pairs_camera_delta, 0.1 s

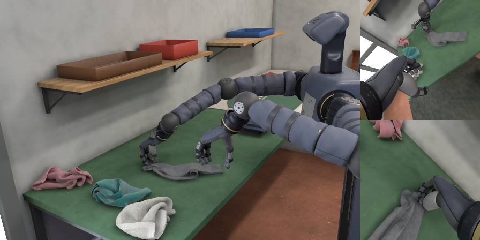R -129 183 1449, 4 94 33, -86 -14 48, 0, tips 14 47 120, 21 58 125, 5 59 124, -12 54 122, -28 56 109. L 113 125 1030, 5 95 32, 77 17 -61, 52, tips 15 -13 124, 21 -80 125, 4 -80 125, -13 -81 122, -27 -83 109. Base. Camera 647, -5 -95 -32

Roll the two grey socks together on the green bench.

R: position x=+4 y=-14 z=-6 rotation rx=-0.1 ry=+0.1 rz=-0.3 thumb thumb_x=+7 thumb_y=+31 thumb_z=-19 index index_x=-2 index_y=-25 index_z=-11 middle middle_x=+0 middle_y=-12 middle_z=-5 ring ring_x=+0 ring_y=+0 ring_z=+0 little little_x=+1 little_y=-1 little_z=+0 | L: position x=-1 y=+0 z=+0 grip=+1 thumb thumb_x=+0 thumb_y=+0 thumb_z=+0 index index_x=+0 index_y=+0 index_z=+0 middle middle_x=+0 middle_y=+1 middle_z=+0 ring ring_x=+0 ring_y=+0 ring_z=+0 little little_x=+0 little_y=+0 little_z=+0 | base forward=+0 left=+0 turn_left=+0.0
